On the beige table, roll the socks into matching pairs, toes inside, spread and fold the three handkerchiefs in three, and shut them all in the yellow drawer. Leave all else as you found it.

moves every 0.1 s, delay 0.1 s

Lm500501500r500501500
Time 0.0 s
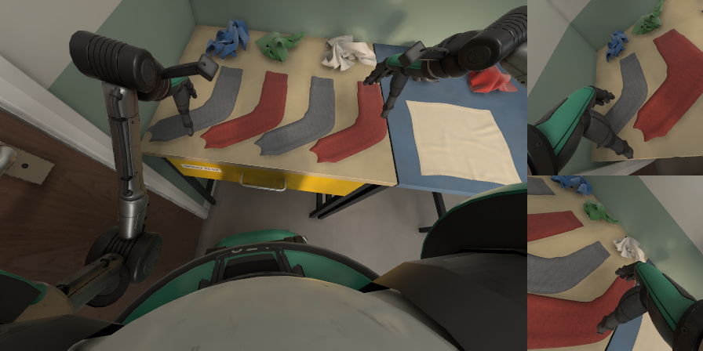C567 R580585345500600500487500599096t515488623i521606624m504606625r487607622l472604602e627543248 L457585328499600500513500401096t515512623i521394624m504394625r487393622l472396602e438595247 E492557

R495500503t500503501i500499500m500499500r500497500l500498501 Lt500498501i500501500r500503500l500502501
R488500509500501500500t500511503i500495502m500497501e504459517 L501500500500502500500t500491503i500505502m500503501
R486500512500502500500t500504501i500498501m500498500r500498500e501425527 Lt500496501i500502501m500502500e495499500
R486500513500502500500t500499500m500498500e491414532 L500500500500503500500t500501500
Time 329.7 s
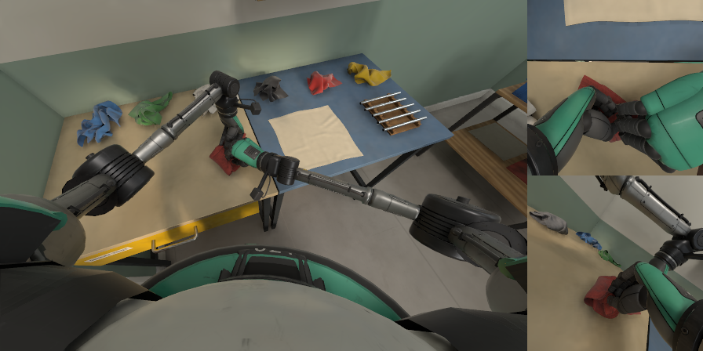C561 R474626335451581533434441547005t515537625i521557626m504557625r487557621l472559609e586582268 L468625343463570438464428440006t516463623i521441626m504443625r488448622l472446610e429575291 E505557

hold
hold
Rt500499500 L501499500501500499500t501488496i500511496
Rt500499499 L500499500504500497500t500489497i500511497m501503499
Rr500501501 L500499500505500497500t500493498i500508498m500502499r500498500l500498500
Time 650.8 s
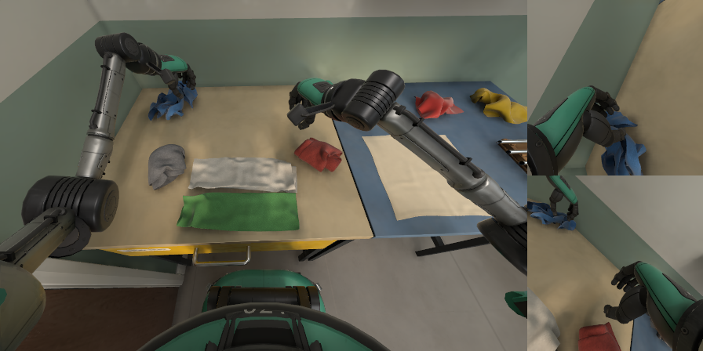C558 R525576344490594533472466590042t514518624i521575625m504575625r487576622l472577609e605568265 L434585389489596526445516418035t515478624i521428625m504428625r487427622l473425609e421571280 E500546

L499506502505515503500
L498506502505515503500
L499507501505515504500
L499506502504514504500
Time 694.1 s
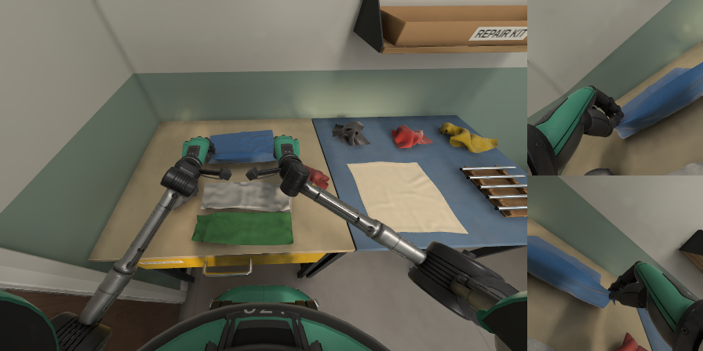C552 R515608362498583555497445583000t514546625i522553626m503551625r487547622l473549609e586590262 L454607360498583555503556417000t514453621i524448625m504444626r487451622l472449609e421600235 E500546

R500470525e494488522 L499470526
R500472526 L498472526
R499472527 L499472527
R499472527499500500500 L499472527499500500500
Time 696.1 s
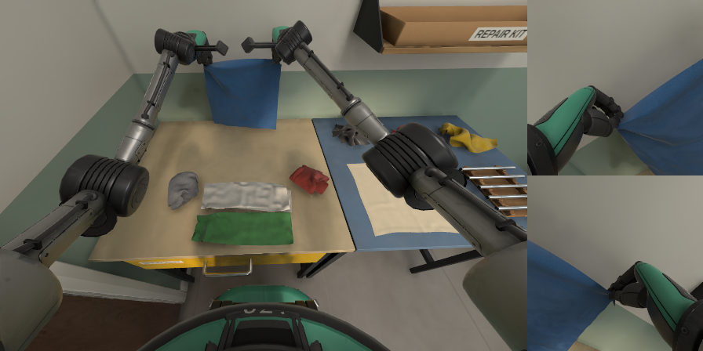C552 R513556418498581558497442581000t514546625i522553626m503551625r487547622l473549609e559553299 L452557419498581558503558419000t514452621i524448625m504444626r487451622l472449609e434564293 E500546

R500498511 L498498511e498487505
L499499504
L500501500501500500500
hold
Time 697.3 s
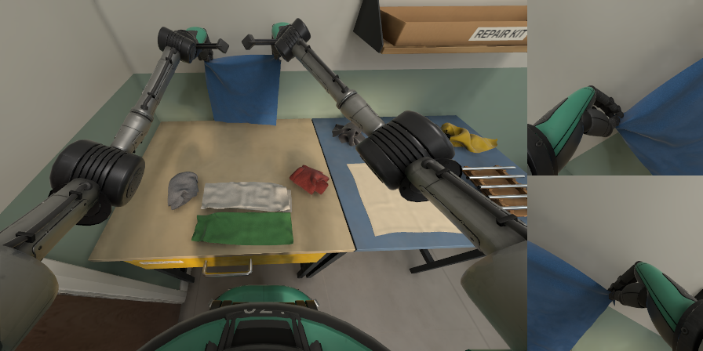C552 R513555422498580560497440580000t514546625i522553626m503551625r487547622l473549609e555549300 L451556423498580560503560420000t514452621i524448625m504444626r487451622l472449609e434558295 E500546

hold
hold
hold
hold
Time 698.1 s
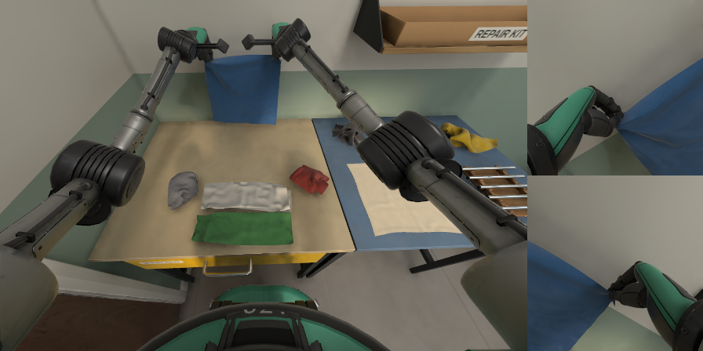C552 R513555422498580560498440580000t514546625i522553626m503551625r487547622l473549609e555549300 L451556423498580560503560420000t514452621i524448625m504444626r487451622l472449609e434558295 E500546

hold
hold
hold
hold
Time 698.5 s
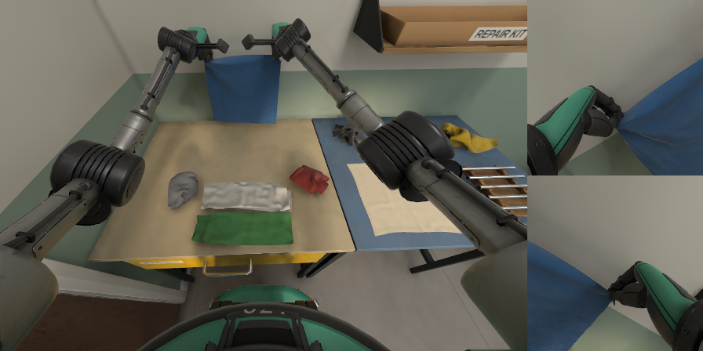C552 R513555422498580560498440580000t514546625i522553626m503551625r487547622l473549609e555549300 L451556423498580560503560420000t514452621i524448625m504444626r487451622l472449609e434558295 E500546

hold
hold
hold
hold
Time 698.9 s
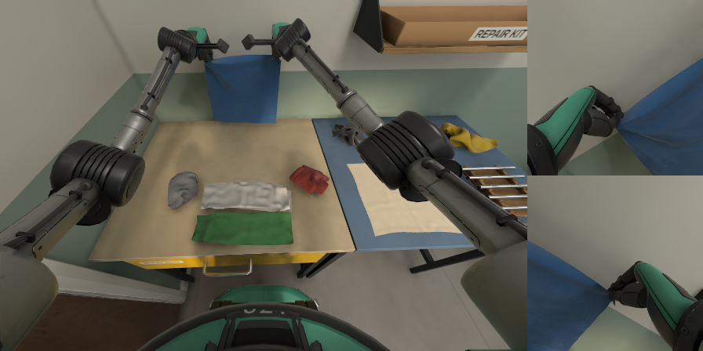C552 R513555422498580560497440580000t514546625i522553626m503551625r487547622l473549609e555549300 L451556423498580560503560420000t514452621i524448625m504444626r487451622l472449609e434558295 E500546

hold
hold
hold
R500503505 L499504499
R500508509 L499509499
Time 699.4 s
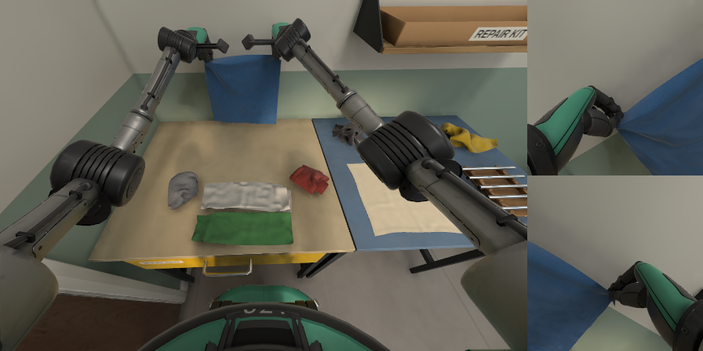C552 R513555422498580560497440580000t514546625i522553626m503551625r487547622l473549609e555549300 L451556423498580560503560420000t514452621i524448625m504444626r487451622l472449609e434558295 E500546

R500512508 L499514498
R500514503 L499515496
R501516495 L500515491
R501517487499500500500 L500517485499500500500
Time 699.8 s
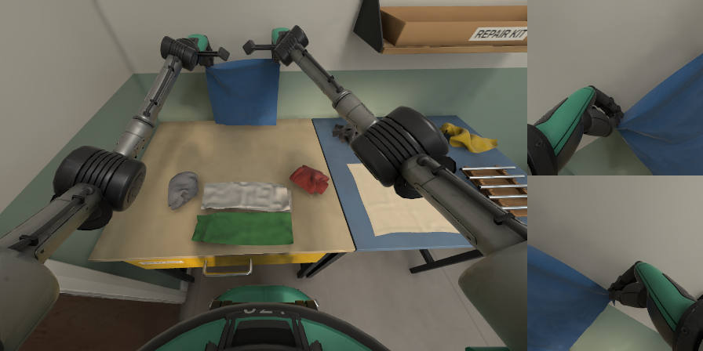C552 R513560424498580560497440580000t514546625i522553626m503551625r487547622l473549609e552547300 L451561422498580560503560420000t514452621i524448625m504444626r487451622l472449609e434561294 E500546

R502520480 L501518478
R501521476499500500500e523527491 L500519474499500500500
R501522474499500500500 L500519474
R501521475 L500519475499500500500
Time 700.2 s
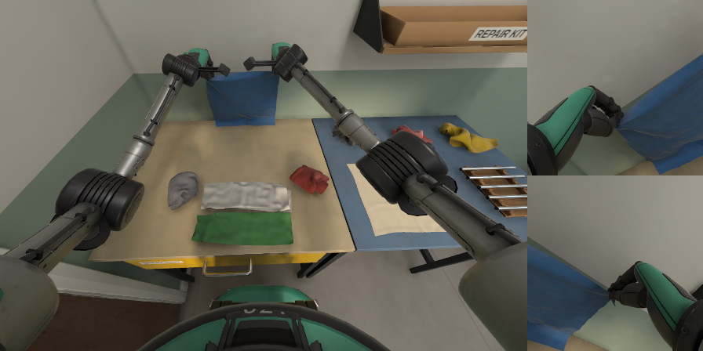C552 R513568417498581559497441581000t514546625i522553626m503551625r487547622l473549609e559557297 L451568414498580560503560420000t514452621i524448625m504444626r487451622l472449609e430570288 E500546

R501522474 L501519476
R502522474499500500500 L500519475499500500500
R501521473 L500519475499500500500
R501521473 L500519475
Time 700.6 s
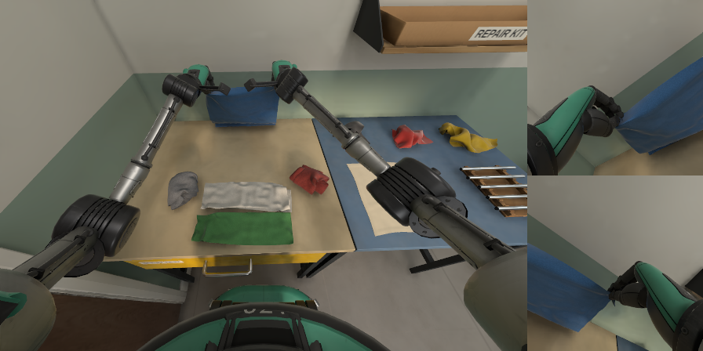C552 R513576407498581559498441581000t514546625i522553626m503551625r487547622l473549609e566567292 L452576404497581559503559419000t514452621i524448625m504444626r487451622l472449609e426579280 E500546

R501521472499500500500 L500519475499500500500
R502521472 L500518475e490513479
R501521473 L501518475499500500500e490511479
R501521474499500500500 L500519476499500500500
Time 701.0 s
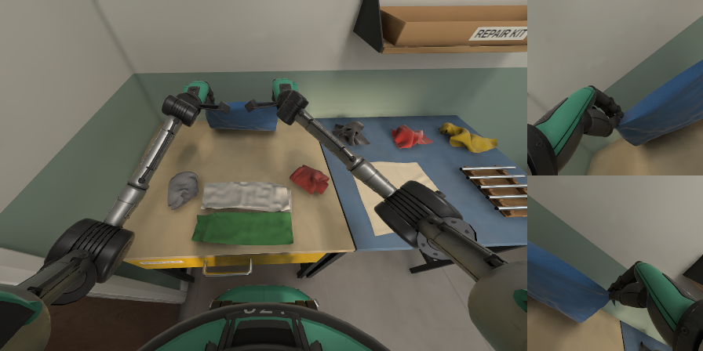C552 R514585396498581558498442581000t514546625i522553626m503551625r487547622l473549609e572576285 L452584394498581558503558419000t514452621i524448625m504444626r487451622l472449609e423586271 E500546

R501521475e513512485 L500519476
R501520475 L500519476
R501520476 L501520476500500500500
R501519476 L501520476
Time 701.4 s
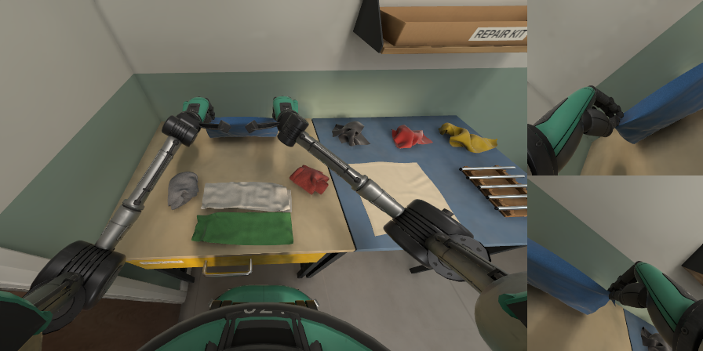C552 R514593386498582558498442582000t514546625i522553626m503551625r487547622l473549609e577581278 L452592384498582558503558418000t514452621i524448625m504444626r487451622l472449609e420591262 E500546

R502519476501500500500 L501519476
R501519476 L500519476501500500500
R501519477 L500519476
R501519477 L500519476
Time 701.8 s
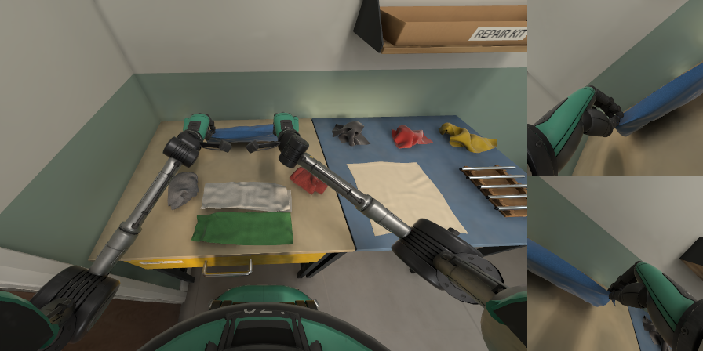C552 R515601376498581558498442581000t514546625i522553626m503551625r487547622l473549609e580587271 L453600375498581558503558419000t514452621i524448625m504444626r487451622l472449609e419595251 E500546

R501518477 L500518477
R501518478e508506484 L500518478
R501518479501500500500e508505484 L500518478501500500500
R501518478502500500500e507506483 L501518478502500500500
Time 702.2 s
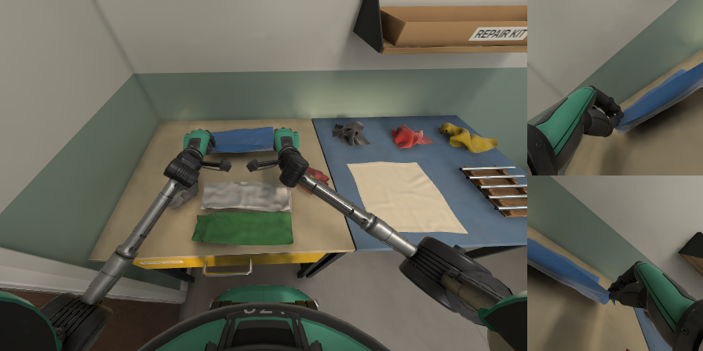C552 R515609367498581558498442581000t514546625i522553626m503551625r487547622l473549609e583590264 L453608365498581559503559419000t514452621i524448625m504444626r487451622l472449609e419598241 E500546

R501518478503500500500 L501518478502500500500
R501517479503500500500 L500517478503500500500
R501515481502500500500 L500515480e505502475
R501512483502500500500 L501513483502500501500e506502479
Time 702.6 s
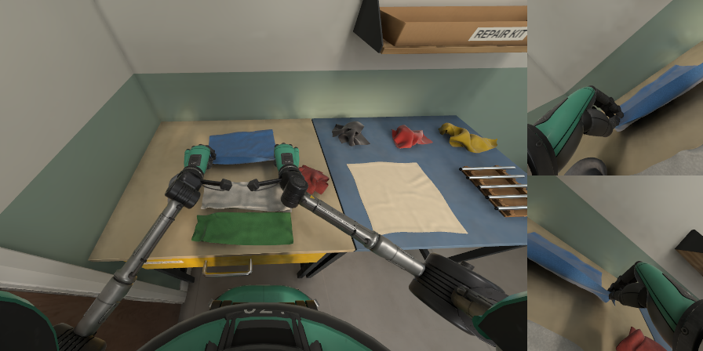C552 R515616358498579561498439579000t514546625i522553626m503551625r487547622l473549609e585593257 L453615357498579561503562421000t514452621i524448625m504444626r487451622l472449609e421600229 E500546

R501510485502500500500 L500510486502500501500e507502482
R501509487503500500500 L500509487502500500500e508502482
R501507489 L500507489503500500500e508501484
R500505491502500500500 L500506490
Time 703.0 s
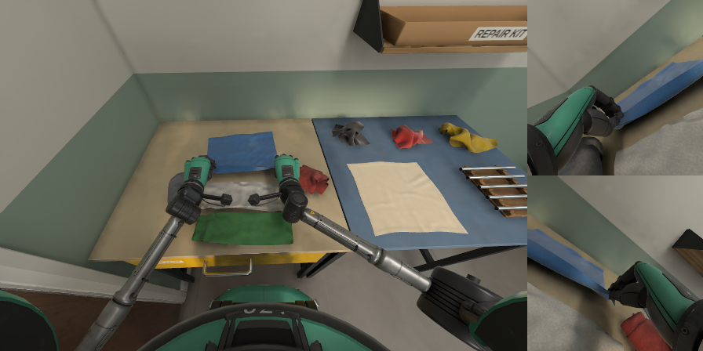C552 R515620352498577564497436577000t514546625i522553626m503551625r487547622l473549609e587594251 L454619350498577564502564423000t514452621i524448625m504444626r487451622l472449609e423600221 E500546

R500504492502500500500 L500505492502500500500
R500503494503500500500 L500503494502500500500
L500501497502500500500
hold
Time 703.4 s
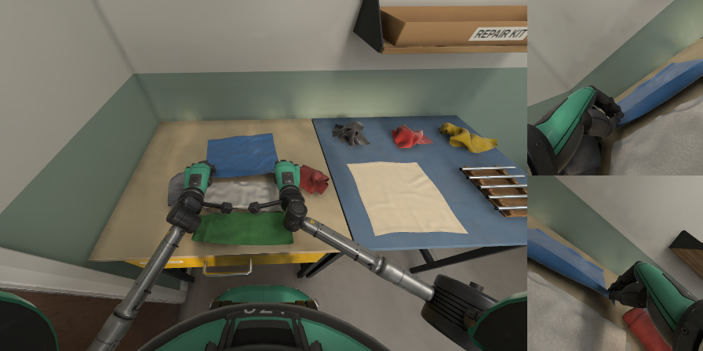C552 R516622349497575566497434575000t514546625i522553626m503551625r487547622l473549609e587595249 L454621347498575566502566425000t514452621i524448625m504444626r487451622l472449609e427601216 E500546

L500500500
hold
hold
R501498499t505533484 L500498499
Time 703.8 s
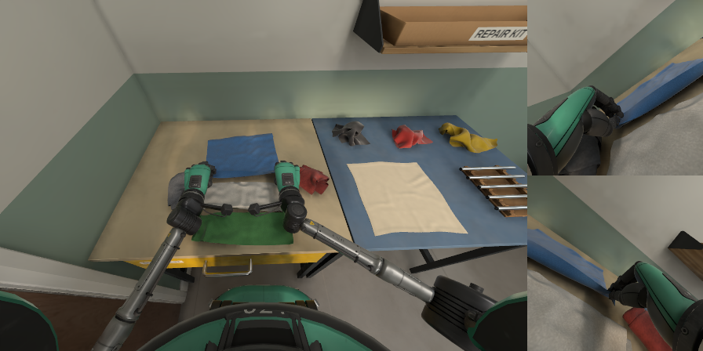C552 R515622348497574567497433574000t514546625i522553626m503551625r487547622l473549609e587595248 L454621347498574567502567426000t514452621i524448625m504444626r487451622l472449609e428601216 E500546

R501497499t503525489i498484493m501494497r500501500 L500497499t503487494i496510496m500507497r500498500l500498500
R501497498t502506496i499497498m501501499r500507500l499506501 L499496498t502503501i497500499m500500499r500493500l501494500
R500497498t501499499i499497499m501500500r500504500l500504500 L499497497t501510503i498497500m500499499r500493500l500494500
R500497497t500491499i498505499m500505500r500509500l500506500 L500497496t501518503i498490500m500493499r500487500l500491500
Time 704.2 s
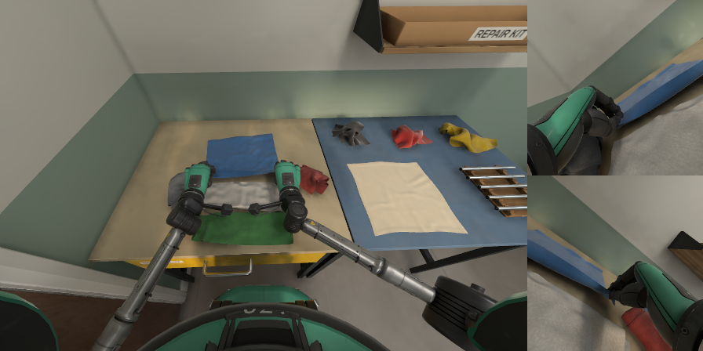C552 R516622348497574567497433574000t515546625i523554626m504552625r487548622l473551609e588595248 L454620346498574567502567426000t514453621i523447625m504444626r487448622l473447609e427601215 E500546

R501497497t500494500i499500499m500503501r500503500 L500498496t501513503i498495500m500497500r500496500l500495500
R501497496t500489499i499506498m500509500r500508500l500507500 L500498496t500511501i499492500m500494500r500493500l500491500
R500497495t500496500i500502499m500503500r500503500l500504500 L500498495t500503500i500497500m500498500r500498500l500495500
R499498494t500493500i500507500m500507500r500508500l500508500 L500498494t500505500i500494500m500494500r500494500l500493500
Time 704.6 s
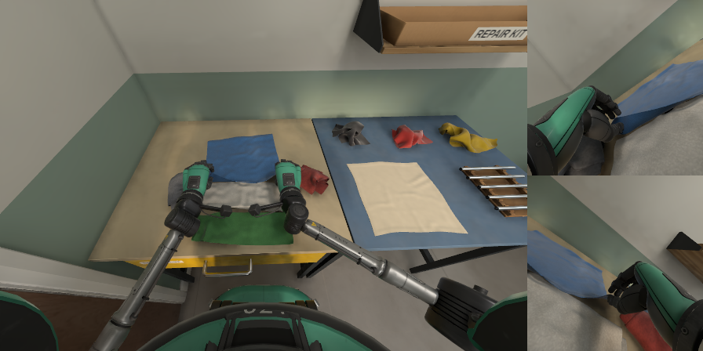C552 R516621347498574567497433574004t515537624i521556625m504556625r487556622l473557609e588595247 L454620345498574567502567426015t515469625i521439625m504439625r487439622l473438609e427600214 E500546

R500498494t500492500i500509500m500508500r500509500l500509500 L500498494t500503500
R500499496i500508500l500509500 L500499496
R500499498t500496500l500505500
Lr500499500
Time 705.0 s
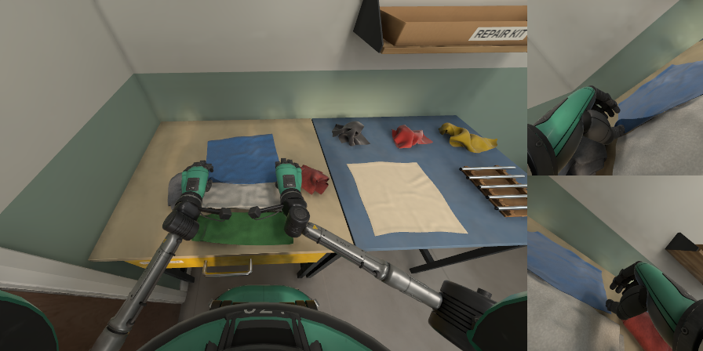C552 R516620345498574567497433574023t515528624i521565625m504566625r487566622l473567609e589595246 L454619343498574567502567426025t515473624i521433625m504433625r487433622l473431609e427600212 E500546

L500500500
Rt500499500r500501500l500501500 L500500498t500501500l500499500
R500499498499500500500 L501499491
R500497496i500501500m500501500r500501500l500501500 L501498485499499500500t500501500i500499500m500499500r500499500l500498500
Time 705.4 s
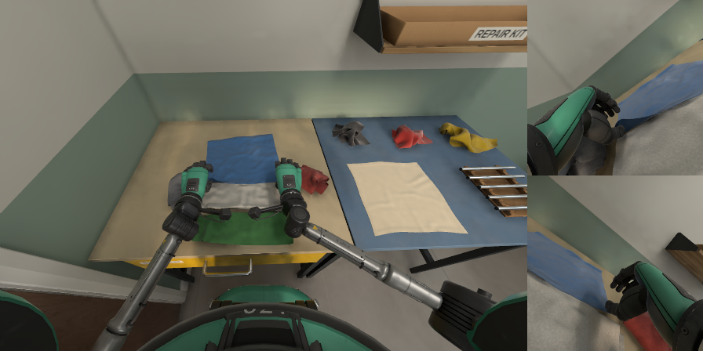C552 R516620345497574567497433574025t515527624i521567625m504567625r487568622l472570609e589595246 L454619342498574567502567426026t515474624i521433625m504433625r487433622l473431609e427600211 E500546

R500494495499500500500 L501498482498499500500
R500493495498500500500t500499500i500502500m500502500r500501500l500501500 L500497483498500500500t500501500i500498500m500498500r500498500
R500491495 L500497486498500500500i500499500m500499500l500499500
R501490496498500500500t500497500i500503500m500503500r500503500l500503500 L500496490498500500500t500503500i500498500m500498500r500497500l500498500
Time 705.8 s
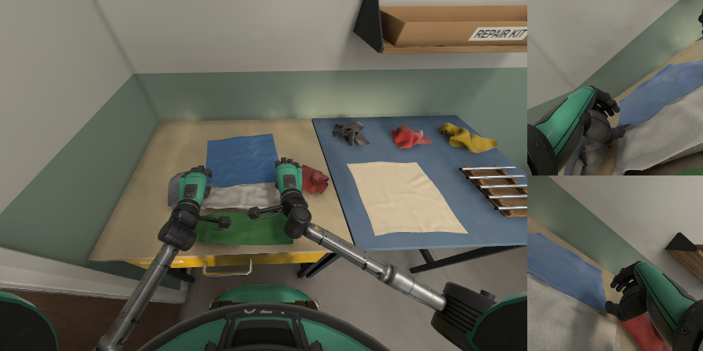C552 R516618343497576565498435576028t515526624i521568625m504568625r487569622l472571609e590595246 L454618335498576565503565424028t515474624i521431625m504431625r487431622l473429609e426598206 E500546

R502487496494500500500e505495506 L499491494494500500500i500498500m500498500l500497500
R503483497490500499500t500496500i500503500m500503500r500504500l500504500 L498486497490500500500i500498500m500498500
R503479496488500499500m500503500 L496479499488500499500t500503500i500497500m500497500r500497500l500497500e465492524
R504477496488500499500t500496500i500503500m500503500r500503500l500503500 L495474500488500499500e468492527
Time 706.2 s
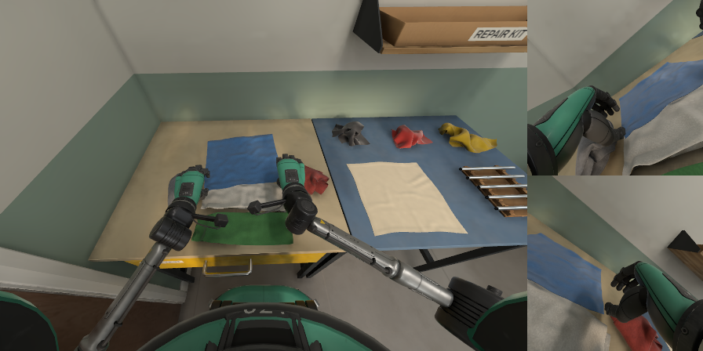C552 R517612341498582557497442582034t515522624i521572625m504572625r487572622l472574609e592593248 L454615333498582558503558419033t515477624i521429625m504429625r487428622l473426609e420596207 E500546

R505474495488500500500i500503500m500503500r500503500l500503500 L494467500488500499500t500504500i500496500m500496500r500496500l500496500
R506473496488500500500 L494466501488500500500
R504482497492500499500 L497477500492500500500
L499490500
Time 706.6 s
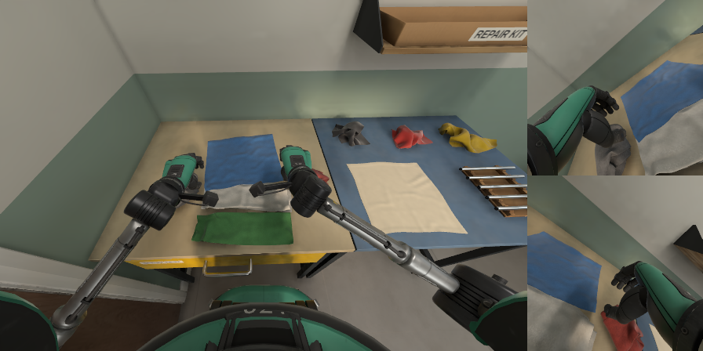C552 R519602338498590543497457590040t515519624i521575625m504575625r487576622l472577609e593591252 L452603332498590544503544410041t514481624i521425625m504425625r487424622l473422609e409593218 E500546

hold
hold
R496503514497500500500 L500504514497500500500
R492508528494500500500t500499500 L500508529494500500500
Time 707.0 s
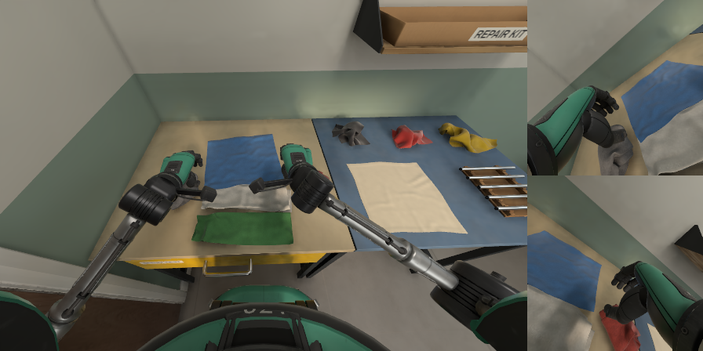C552 R519602338499591542497458591041t515519624i521575625m504575625r487576622l472577609e592591254 L452602332498591542503542410041t514481624i521425625m504425625r487424622l473422609e408593220 E500546

R490511537492500500500 L501510538492501500500
R490511537492500500500 L501510537492501499500
R490509535493500500500e479494527 L500509535493500499500
R490509534493500500500e479492527 L501509534493500500500
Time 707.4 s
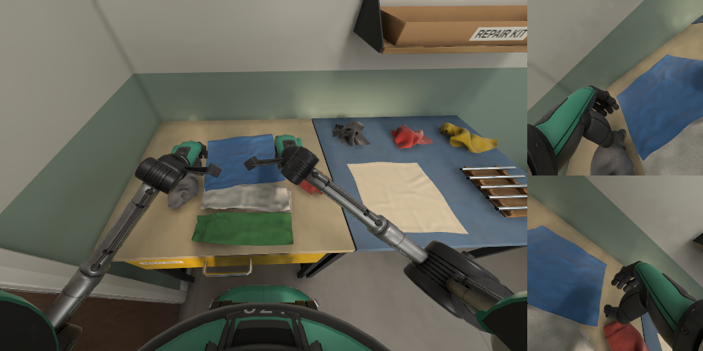C552 R515606352499595532497468595041t515518624i521575625m504575625r487576622l472577609e584590262 L452606346499595532503532405041t514481624i521425625m504425625r487424622l473422609e411595235 E500546

R490509535493500500500e478490526 L501509535493500500500
R490510536493500500500i500501500m500501500l500501500 L501510536492500500500t501501500i500499500m500499500
R490510536493500500500 L500510535492500500500
R490511536493500500500 L501510535493500500500
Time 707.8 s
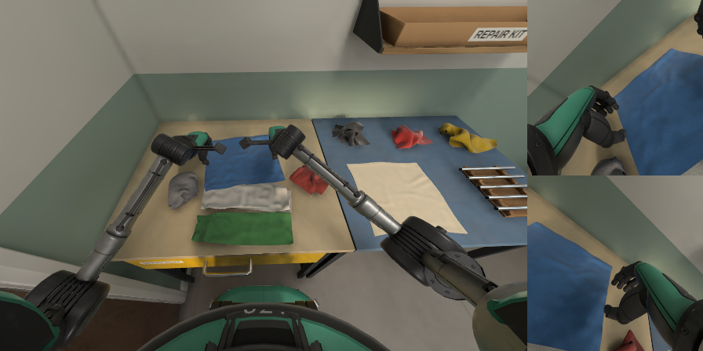C552 R511611366499598521497479598042t515518624i521575625m504576625r487576622l472578609e575587273 L451610360499598521503521402042t515481624i521424625m504424625r487424622l473422609e416594251 E500546

R490510536493500500500 L501509535493500499500
R490510536493500500500t500499500r500501500 L501510535493500499500t500501500r500499500l500499500
R490510537493500500500 L501510535493500500500
R491509534493500499500 L500509533494500500500
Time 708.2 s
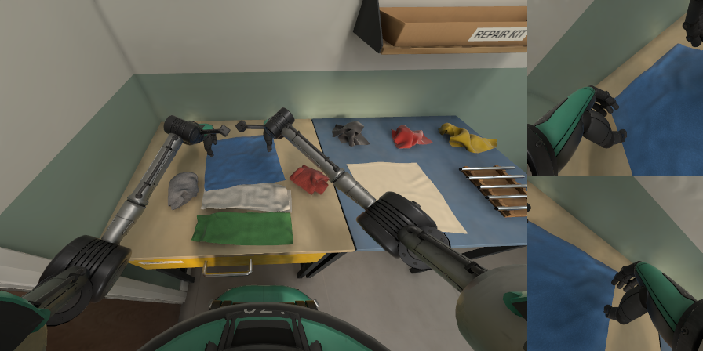C552 R506615380499599510497490599043t515518624i521576625m504576625r487576622l472578609e563580283 L452614374500599510504510401043t515482624i521424625m504424625r487424622l473422609e422590265 E500546

R494505522 L500505521496500500500
L500502508
hold
R501499499
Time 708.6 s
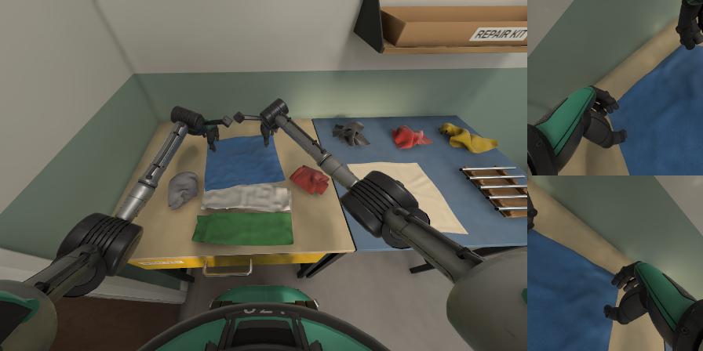C552 R504617387500600505496495600043t515518624i521576625m504576625r487577622l472578609e553572289 L452616381500600505504505400044t515483624i521424625m504424625r487423622l473421609e427585274 E500546

R501502500 L500501499
R500510500 L499509500
R499517500499500500500 L499517500499500500500
R499520500 L500520500
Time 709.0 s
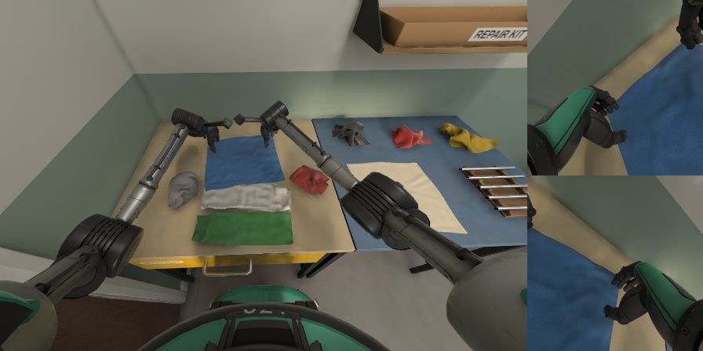C552 R504620387500600505496495600043t515518624i521576625m504576625r487577622l472578609e553573289 L451618381500600505504505400044t515483624i521424625m504424625r487423622l473421609e427585274 E500546

R500518501499500500500 L500517500499500500500
R500514500499500500500 L500513501499500500500
R499509500499500500500 L500509501
R500504501499500500500 L500504502
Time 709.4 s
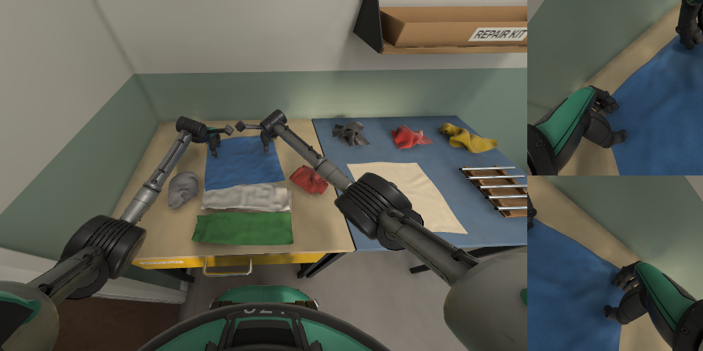C552 R504627387500600503496497600043t515518624i521576625m504576625r487577622l472578609e551573289 L451625382500600503504503400044t515483624i521424625m504424625r487423622l473421609e428586274 E500546

L500503502
R500501502t501500501 L500503505t500499500
R500501502 L500503508
R500501503 L500503511t500497500
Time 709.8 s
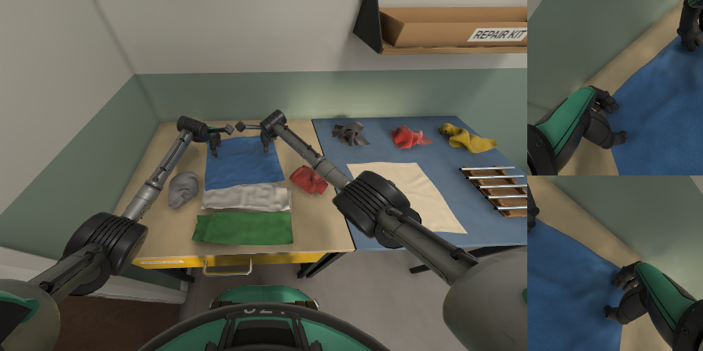C552 R504627388500600502496498600044t515517624i521576625m504576625r487577622l472578609e550572290 L451625383500600503504503400046t515485624i521424625m504424625r487423622l473421609e429585276 E500546

R500502503 L499503512
R500502503 L499503513
R500502503e502496503 L500503514t501496500
L500503510500500500500
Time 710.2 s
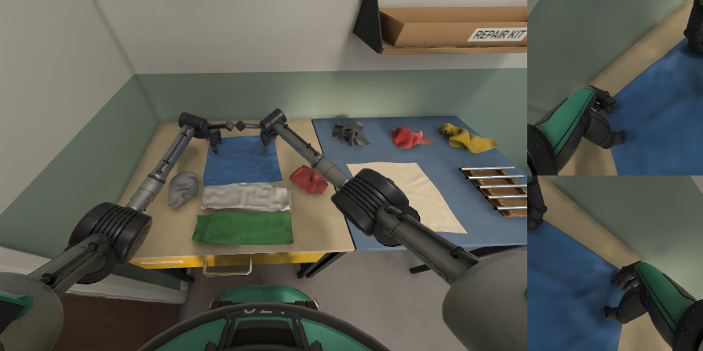C552 R504627389500600502496498600045t515516625i521576625m504576625r487577622l472578609e549571290 L451625388500600503504503400045t514484624i521424625m504424625r487423622l473421609e432582279 E500546

Rt501502500 Lt501496500
hold
Rt500503499 Lt501496500
Rt500504499i500499500m500498500r500498500l500499500 Li500502500m500502500r500502500l500502500
Rt500507499i500498500r500494500l500495500 L500503500t501495499m500501500r500506500l500506500
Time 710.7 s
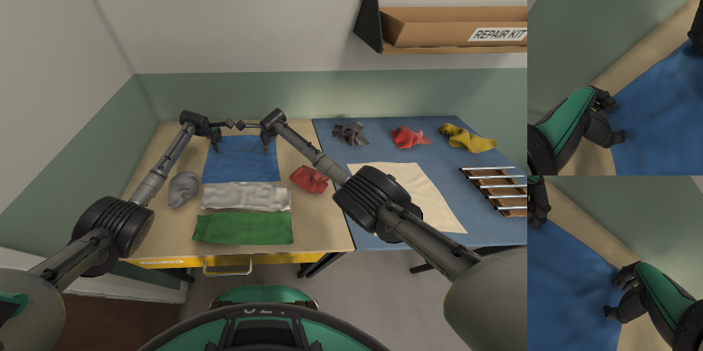C552 R504627389500600502496498600043t515518624i521576625m504576625r487577622l472578609e549570291 L451625390500600503504503400044t515482625i521424625m504424625r487423622l473421609e433580282 E500546

R500501501501500500500t501512498i500495499m500497499 L500503500501500500500t501490498i500505499m500503499
Rt501521496i500490499m500495499l500496500 Lt501482497i500508499m500504499r500505500l500504500
R500501500501500500500t502525493i500487498m500493498r500498500l500497500 Lt502475494i500512498m500507499l500502500
Ri500489498m500493499r500497500l500496500 L500502499501500500500t502475492i500513497m500508498r500503500l500503500
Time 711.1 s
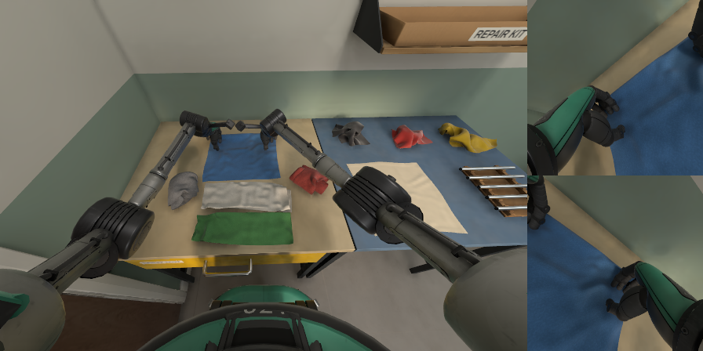C552 R504627389500600503496497600021t516534622i521568624m504571624r487571622l472573609e549570291 L451625390500600503504503400025t516470622i521431624m504428624r487430622l473427609e433581281 E500546

R500500500501500500500t499486504i500504502m500500501r500499500l500499500 Lt501487496i500509498m500507499r500505500l500505500
Rm500502502 L500500498501500500500t498519506i500493503m500499502r500499500l500499500
R500500499501500500500t498483505i500506502m500501501r500499500l500499500 L500499499501500500500t498522507i500492503m500498503r500499500l500500499
R500500499501500500500t499493502l500499500 L500500499501500500500i500493502m500497503l500499500
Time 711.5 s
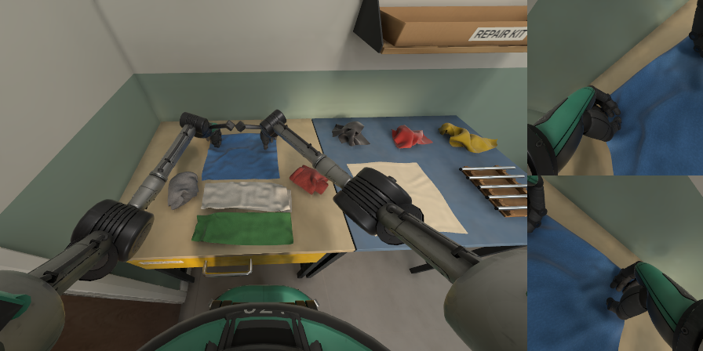C552 R504627389500600504496496600024t515530623i521568626m504569625r487569622l472571609e550570290 L451625389500600505504505400013t516463622i521437624m504433624r487432622l473430609e432581280 E500546

Rt500499501i500497500m500498500r500497500l500497500 L499502500501500500500t499506502i500499501m500501501r500502500l500502500
R500502500501500500500t500503500m500499500r500495500l500495500 L499502500t500504502i500501500m500502500
Rt501510498i500494499m500498500r500495500l500495500 L499502499501500501500t500501501i500503500m500503499r500503500l500502500
R501502500501500500500t500501500i500498500m500497500r500499500l500499500 Lt500497500i500504499m500503499r500507500l500507500
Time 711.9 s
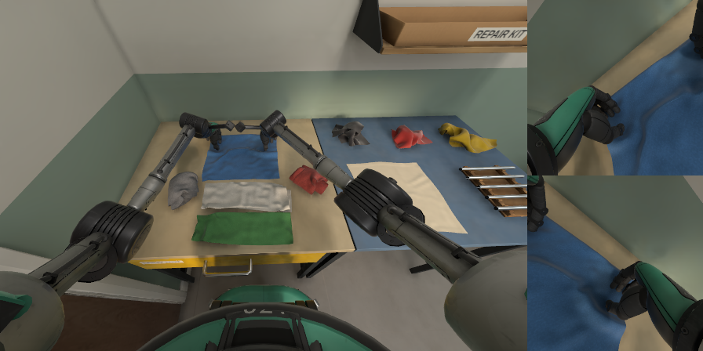C552 R504627389500600506496494600023t515529624i521566626m504568625r487565622l472567609e550571290 L451625390500600506504506400022t515470624i521433626m504433626r487433622l473431609e432582280 E500546

Rt500504499i500497499m500498500r500497500l500497500 L499503499501500500500t500491497i500506498m500505498r500507500l500507500
R500501500501500500500t501511497i500493498m500496499r500497500l500497500 Lt501485495i500509497m500505498l500506500
Rt501514496i500491498l500496500 L500503500501500500500t501486495m500505498
R499501500501500500500t499495502i500501501m500499500r500500499l501500500 Lt502484494i499508498m500505499
